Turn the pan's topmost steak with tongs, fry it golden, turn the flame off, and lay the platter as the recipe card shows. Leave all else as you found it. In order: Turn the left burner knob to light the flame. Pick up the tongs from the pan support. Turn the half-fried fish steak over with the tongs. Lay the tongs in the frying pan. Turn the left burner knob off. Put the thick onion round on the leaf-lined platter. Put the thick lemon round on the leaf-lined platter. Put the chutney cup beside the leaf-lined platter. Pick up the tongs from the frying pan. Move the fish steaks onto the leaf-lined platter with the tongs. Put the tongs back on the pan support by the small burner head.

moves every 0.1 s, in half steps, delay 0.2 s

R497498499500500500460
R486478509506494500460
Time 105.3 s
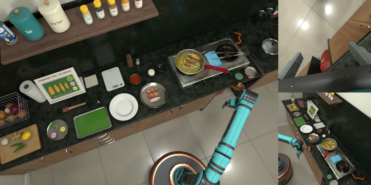C567 R649813346500600500404500529110

R470448526517484501460
R452422542525474501460
R442408550529470501460
R436410554531468501500
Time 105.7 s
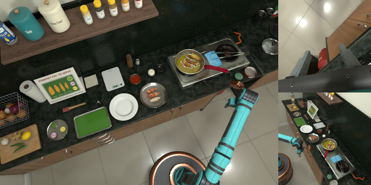C567 R646809348500600505403498525056

R433416558532468501500
R427426561532468502500
R421436566532470502500
R415444571532470501500
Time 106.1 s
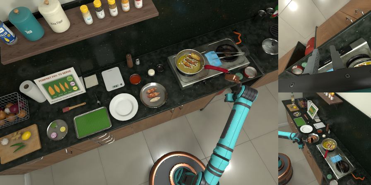C567 R636795358497598521400496506026

R411452575533470502500
R408456575531468502500
R407458576532468503500
R407458576532468503500
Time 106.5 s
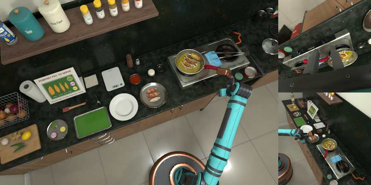C567 R622786370492592537401496488026

R406460576534468502500
R425466559526474502500
R453478537
R481490515507494501500
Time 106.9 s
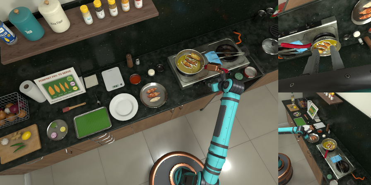C567 R607779382483585551405499469026

hold
hold
R500498497
hold
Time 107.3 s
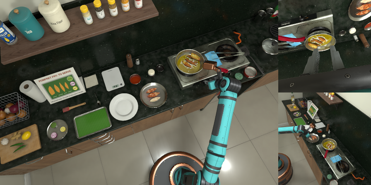C567 R603777386480582554406500465026

hold
R499496496
hold
R500496494
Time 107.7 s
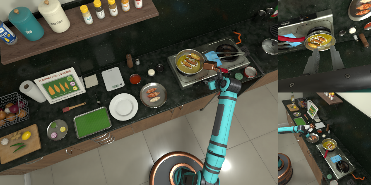C567 R603777386480582554406500465026

hold
hold
hold
hold
